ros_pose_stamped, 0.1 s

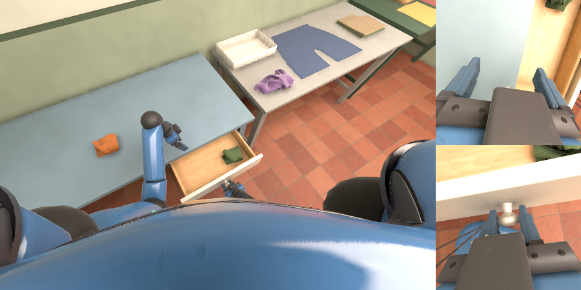R 283 -73 702, 58 28 -76, 43 -90 -1, 35. L 482 143 879, 13 -27 -95, -91 -43 0, 92. Base. Camera 93 -5 1581, 44 -4 -90, -9 -100 0
right_pose: {position: {x: 0.2831, y: -0.0729, z: 0.7021}, orientation: {x: -0.916, y: -0.205, z: -0.335, w: 0.079}}
right_gripper: {position: 0.0355}
left_pose: {position: {x: 0.4823, y: 0.1430, z: 0.8791}, orientation: {x: 0.834, y: -0.530, z: 0.128, w: 0.081}}
left_gripper: {position: 0.0916}
base: {forward: 0.0000, left: 0.0000, turn_left: 0.000}

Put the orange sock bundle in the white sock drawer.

right_pose: {position: {x: 0.2826, y: -0.0752, z: 0.7017}, orientation: {x: -0.917, y: -0.205, z: -0.334, w: 0.076}}
right_gripper: {position: 0.0000}
left_pose: {position: {x: 0.4864, y: 0.1978, z: 0.8809}, orientation: {x: 0.835, y: -0.530, z: 0.126, w: 0.079}}
base: {forward: -0.0001, left: 0.0000, turn_left: 0.000}
